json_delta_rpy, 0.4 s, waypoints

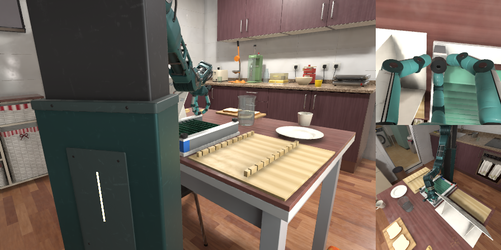R 673 2 89, 6 3 -100, -84 -55 -6, 29, tips 0 -23 152, 21 12 152, -20 11 154. Base. Camera -450 -238 322, 93 25 -26, 26 -97 -2

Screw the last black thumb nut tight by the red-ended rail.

{"arm": {"position": {"x": 0.2, "y": -0.3, "z": 0.2}, "rotation": {"roll": -1.4, "pitch": -0.9, "yaw": 25.7}, "grip": 0.07, "thumb": {"thumb_x": 0.0, "thumb_y": 1.3, "thumb_z": 0.2}, "index": {"index_x": -6.2, "index_y": -3.7, "index_z": 0.8}, "middle": {"middle_x": 3.7, "middle_y": -2.0, "middle_z": -1.0}}}
